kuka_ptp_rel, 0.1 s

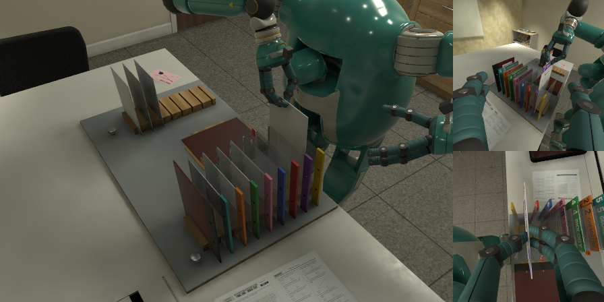R joints 102 45 -57 122 96 -73 112, 333 70 341, 7 49 -87, 99 -16 -1, 0, tips 0 -7 144, 12 6 146, -12 6 146. L joints 113 136 -108 120 -7 60 -172, 328 334 403, 40 -87 -27, -89 -44 9, 126, tips 0 75 145, 12 -74 147, -12 -74 147. Torso joints 468. Base. Camera 992 632 947, -48 -57 -67, -76 65 0

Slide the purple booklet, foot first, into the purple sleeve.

R: PTP_REL {A1 -1.78, A2 -0.43, A3 -1.52, A4 1.20, A5 -2.90, A6 1.04, A7 0.80}
